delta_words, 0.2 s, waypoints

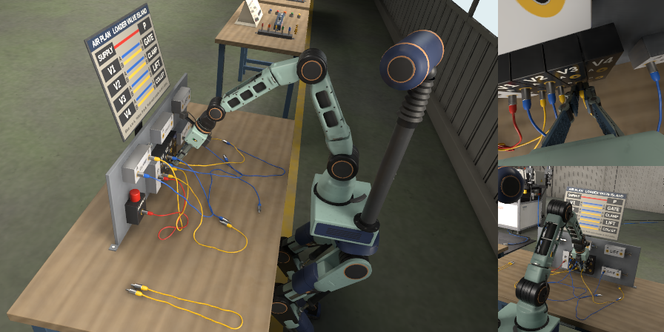R -182 871 1200, -50 86 8, 15 -1 99, 12. Base. Camera 955, 6 59 81, 99 -11 0

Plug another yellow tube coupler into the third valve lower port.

R right 2 down 1 near 1 tipaway 0 close 12 B500500500
